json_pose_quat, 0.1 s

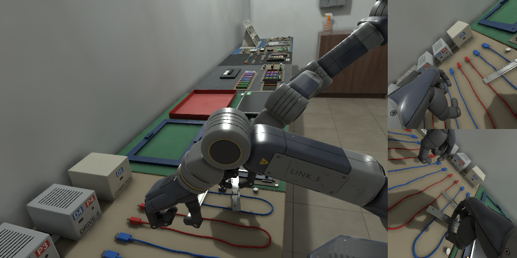R 473 259 36, 0 0 -100, 97 23 0, 6, tips 18 32 107, 18 60 109, 6 45 63, -10 43 56, -22 42 51. L 553 430 69, 0 0 -100, -100 1 0, 19, tips 17 -23 106, 17 -71 108, 7 -43 74, -10 -41 66, -21 -39 60. Base. Camera 362 758 444, 34 -84 -42, -94 -33 -10
{"right": {"position": [0.473, 0.259, 0.036], "rotation": [0.000, -0.619, -0.786, 0.000], "gripper": 0.006, "thumb": [0.018, 0.032, 0.107], "index": [0.018, 0.060, 0.109], "middle": [0.006, 0.045, 0.063], "ring": [-0.010, 0.043, 0.056], "little": [-0.022, 0.042, 0.051]}, "left": {"position": [0.553, 0.430, 0.069], "rotation": [0.001, 0.705, -0.709, 0.001], "gripper": 0.019, "thumb": [0.017, -0.023, 0.106], "index": [0.017, -0.071, 0.108], "middle": [0.007, -0.043, 0.074], "ring": [-0.010, -0.041, 0.066], "little": [-0.021, -0.039, 0.060]}, "base": [0.000, 0.000, 0.000]}

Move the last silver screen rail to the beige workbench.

{"right": {"position": [0.470, 0.269, 0.029], "rotation": [0.000, -0.688, -0.726, 0.001], "gripper": 0.000, "thumb": [0.018, 0.040, 0.102], "index": [0.019, 0.050, 0.104]}, "left": {"middle": [0.007, -0.044, 0.073]}}
